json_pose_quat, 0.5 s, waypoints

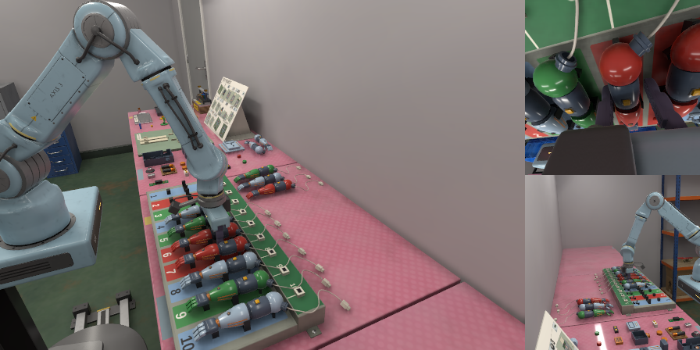R 481 -170 19, -1 -1 -100, 2 -100 1, 41. Base. Camera 360 -822 492, 33 84 -44, 92 -38 -3
{"arm": {"position": [0.481, -0.170, 0.019], "rotation": [0.005, 1.000, 0.008, -0.006], "gripper": 0.041}, "base": [0.000, 0.000, 0.000]}

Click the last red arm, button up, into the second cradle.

{"arm": {"position": [0.489, -0.159, 0.064], "rotation": [0.005, 1.000, 0.005, -0.006], "gripper": 0.048}}
